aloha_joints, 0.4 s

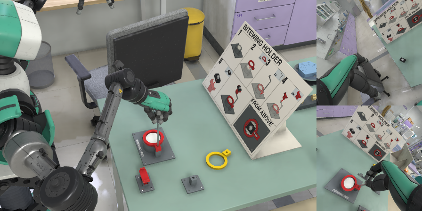R joints 144 77 -110 131 79 -79 60, 463 -244 157, 2 1 -100, 100 -9 2, 1, tips 15 40 125, 24 55 125, 6 55 126, -10 43 56, -22 42 51. L joints 120 52 -52 114 88 -115 57, 421 188 335, 0 0 -100, -100 0 0, 96, tips 15 12 123, 21 -106 124, 4 -106 125, -13 -107 122, -28 -104 102. Torso joints 178. Base. Camera 125 -1000 955, 31 68 -67, 91 -41 0
[2.100, 0.910, -0.915, 1.985, 1.539, -2.009, 1.002, 1.00, 0.015, 0.012, 0.123, 0.021, -0.106, 0.124, 0.004, -0.106, 0.125, -0.013, -0.107, 0.122, -0.028, -0.104, 0.102, 2.521, 1.341, -1.924, 2.295, 1.371, -1.385, 1.052, 0.01, 0.015, 0.040, 0.125, 0.024, 0.055, 0.125, 0.006, 0.055, 0.126, -0.010, 0.043, 0.056, -0.022, 0.042, 0.051, 0.178, 0.000, 0.000, 0.000]

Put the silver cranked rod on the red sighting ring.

[2.100, 0.910, -0.915, 1.985, 1.539, -2.009, 1.002, 1.00, 0.015, 0.012, 0.123, 0.021, -0.106, 0.124, 0.004, -0.106, 0.125, -0.013, -0.107, 0.122, -0.028, -0.104, 0.102, 2.503, 1.355, -1.932, 2.315, 1.345, -1.373, 1.063, 0.00, 0.015, 0.050, 0.122, 0.023, 0.051, 0.124, 0.006, 0.051, 0.123, -0.010, 0.044, 0.055, -0.022, 0.042, 0.051, 0.178, 0.000, 0.000, 0.000]
